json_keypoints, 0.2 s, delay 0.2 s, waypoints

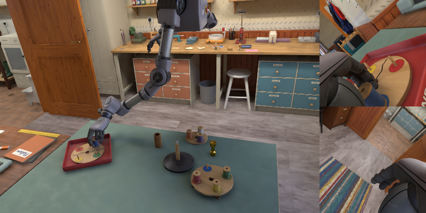R 350 -360 276, 0 0 -100, 100 0 0, 96, tips 15 -12 123, 26 105 124, 5 106 125, -16 106 122, -40 102 103. L 402 542 28, 4 29 -96, -22 -93 -29, 47, tips 15 -16 124, 23 -78 126, 5 -78 126, -11 -40 64, -27 -38 57. Base. Camera -324 1457 763, 32 -84 -45, -95 -31 -9
{"right": {"points": [349.9, -360.1, 395.8, 292.0, -360.0, 275.8, 408.0, -360.0, 275.8], "thumb": [15.0, -12.1, 123.1], "index": [25.9, 105.4, 124.4], "middle": [5.0, 106.3, 125.3], "ring": [-16.1, 106.2, 121.7], "little": [-39.7, 102.0, 103.2]}, "left": {"points": [397.6, 506.4, 142.6, 395.0, 510.6, 18.2, 409.6, 572.5, 37.8], "thumb": [14.7, -16.2, 124.0], "index": [23.3, -77.8, 125.6], "middle": [5.0, -77.6, 125.5], "ring": [-11.4, -40.3, 64.4], "little": [-27.3, -38.4, 57.3]}, "base": [0.0, 0.0, 0.000]}

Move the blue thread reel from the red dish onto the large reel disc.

{"right": {"points": [350.0, -360.2, 395.6, 292.1, -360.2, 275.6, 408.1, -360.2, 275.7]}, "left": {"points": [397.8, 510.4, 145.4, 394.4, 511.0, 20.9, 409.3, 574.0, 38.9], "thumb": [14.8, -15.5, 124.0], "index": [23.6, -77.9, 125.6], "middle": [5.0, -77.7, 125.5], "ring": [-11.5, -39.7, 65.5], "little": [-27.4, -37.8, 59.6]}, "base": [-0.3, -0.1, 0.000]}
